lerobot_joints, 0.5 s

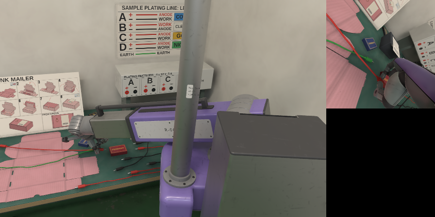R joints -66 72 147 -41 -77 70, 395 494 45, -3 -34 -94, 100 1 -3, 0, tips 18 37 104, 19 57 103, 7 32 70, -8 28 64, -17 31 56. Torso joints 689. Base. Camera -623 236 819, 88 -1 -47, 2 -100 5
{"j1.pos": -66.3, "j2.pos": 71.8, "j3.pos": 146.6, "j4.pos": -41.0, "j5.pos": -76.6, "j6.pos": 70.4, "grip.pos": 0, "thumb_x.pos": 18.2, "thumb_y.pos": 36.6, "thumb_z.pos": 104.0, "index_x.pos": 19.1, "index_y.pos": 57.3, "index_z.pos": 103.3, "middle_x.pos": 7.0, "middle_y.pos": 32.3, "middle_z.pos": 69.7, "ring_x.pos": -7.7, "ring_y.pos": 28.5, "ring_z.pos": 64.0, "little_x.pos": -16.7, "little_y.pos": 31.2, "little_z.pos": 56.3, "t1.pos": 688.7, "forward.pos": 0.0, "left.pos": 0.0, "turn_left.pos": 0.0}

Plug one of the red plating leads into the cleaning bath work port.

{"j1.pos": -68.0, "j2.pos": 67.8, "j3.pos": 149.9, "j4.pos": -40.6, "j5.pos": -77.5, "j6.pos": 77.2, "grip.pos": 0, "thumb_x.pos": 18.3, "thumb_y.pos": 41.6, "thumb_z.pos": 100.1, "index_x.pos": 19.1, "index_y.pos": 54.3, "index_z.pos": 101.3, "middle_x.pos": 6.9, "middle_y.pos": 32.0, "middle_z.pos": 69.7, "ring_x.pos": -7.9, "ring_y.pos": 28.2, "ring_z.pos": 63.2, "little_x.pos": -16.1, "little_y.pos": 31.4, "little_z.pos": 57.2, "t1.pos": 688.8, "forward.pos": 0.1, "left.pos": 0.0, "turn_left.pos": 0.0}
